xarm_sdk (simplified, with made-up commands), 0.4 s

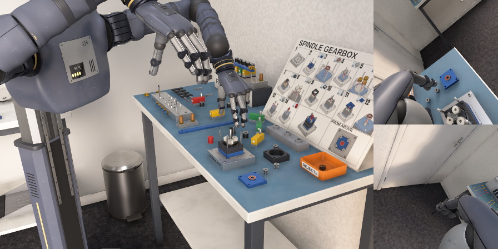R 559 -183 383, 0 0 -100, 100 0 0, 96, tips 15 -12 123, 21 106 124, 4 106 125, -13 107 122, -28 104 102. L 500 194 144, 0 0 -100, -79 61 0, 96, tips 15 12 123, 24 -102 125, 6 -105 125, -10 -40 66, -21 -39 59. Base. Camera 939 -806 575, -47 80 -38, 87 49 -5
right.set_servo_cartesian([559.4, -183.0, 383.5, -180.0, 0.0, 90.0])
right.set_gripper_position(850)
right.move_thumb(14.9, -12.0, 123.1)
right.move_index(21.1, 105.6, 124.2)
right.move_middle(3.9, 106.3, 125.3)
right.move_ring(-12.5, 106.7, 121.6)
right.move_little(-28.1, 104.4, 102.2)
left.set_servo_cartesian([500.4, 193.7, 144.4, -179.9, -0.1, -127.6])
left.set_gripper_position(850)
left.move_thumb(15.3, 11.8, 123.1)
left.move_index(23.5, -102.4, 125.4)
left.move_middle(6.0, -104.9, 125.5)
left.move_ring(-10.2, -40.1, 65.8)
left.move_little(-21.5, -39.2, 59.2)
base.move(0.0, 0.0, 0.0)

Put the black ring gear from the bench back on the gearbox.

right.set_servo_cartesian([559.3, -182.7, 383.5, -180.0, 0.0, 90.0])
left.set_servo_cartesian([523.4, 205.4, 142.8, -179.9, -0.1, -127.6])
left.set_gripper_position(678)
left.move_thumb(15.3, -1.6, 124.5)
left.move_index(23.4, -91.5, 125.7)
left.move_middle(6.0, -91.4, 125.5)
left.move_ring(-10.3, -40.3, 65.3)
left.move_little(-21.2, -39.2, 59.2)
base.move(0.0, -0.1, 0.0)
